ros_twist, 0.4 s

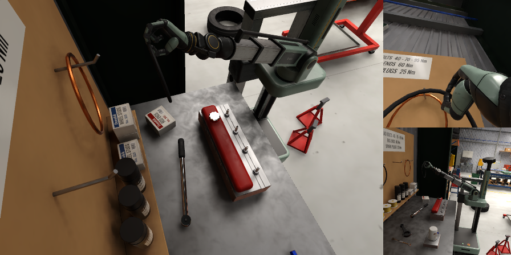R 222 -786 613, 37 -92 -11, -34 -24 91, 0, tips 18 36 106, 19 55 108, 7 45 63, -10 43 56. Camera 763 -833 1011, -51 18 -84, 31 95 2

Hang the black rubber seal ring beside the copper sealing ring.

twist: {linear: {x: 0.065, y: -0.127, z: 0.122}, angular: {x: -0.14, y: -0.16, z: -0.05}}
gripper: {position: 0.000}
thumb: {thumb_x: 0.000, thumb_y: 0.000, thumb_z: 0.000}
index: {index_x: 0.000, index_y: 0.000, index_z: 0.000}
middle: {middle_x: 0.000, middle_y: 0.000, middle_z: 0.000}
ring: {ring_x: 0.000, ring_y: 0.000, ring_z: 0.000}
